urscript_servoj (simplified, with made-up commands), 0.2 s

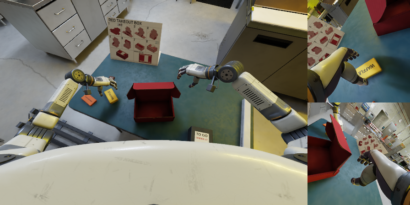R joints 25 53 -36 112 71 -48 -17, 514 -171 977, 16 20 -97, 59 76 26, 62, tips 15 8 125, 21 85 126, 4 85 125, -13 86 122, -27 88 109. L joints 23 39 -23 76 73 -64 -56, 551 303 824, 0 0 -100, -54 84 0, 89, tips 15 5 124, 21 -99 125, 4 -99 125, -13 -99 122, -27 -96 106. Torso joints 792. Base. Head 0 62. Camera 114 0 1484, 47 0 -88, 0 -100 0
right: servoj([0.4449, 0.9211, -0.6275, 1.9606, 1.2330, -0.8305, -0.2930])
right: rq_move(90)
right: set_thumb([0.015, 0.008, 0.125])
right: set_index([0.021, 0.085, 0.126])
right: set_middle([0.004, 0.085, 0.125])
right: set_ring([-0.013, 0.086, 0.122])
right: set_little([-0.027, 0.088, 0.109])
left: servoj([0.3931, 0.6810, -0.4069, 1.3311, 1.2827, -1.1166, -0.9861])
left: rq_move(19)
left: set_thumb([0.015, 0.005, 0.124])
left: set_index([0.021, -0.099, 0.125])
left: set_middle([0.004, -0.099, 0.125])
left: set_ring([-0.013, -0.099, 0.122])
left: set_little([-0.027, -0.096, 0.106])
set_torso([0.792])
set_base([0.000, 0.000, 0.0000])
set_head([-0.0010, 1.0822])

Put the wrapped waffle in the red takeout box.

right: servoj([0.4562, 0.9286, -0.6237, 1.9741, 1.2369, -0.8423, -0.2781])
left: servoj([0.3927, 0.6908, -0.4008, 1.3550, 1.2815, -1.1289, -0.9678])
left: set_middle([0.004, -0.098, 0.125])
left: set_ring([-0.013, -0.100, 0.122])
left: set_little([-0.028, -0.100, 0.105])
set_torso([0.779])
set_base([0.000, 0.000, 0.0002])
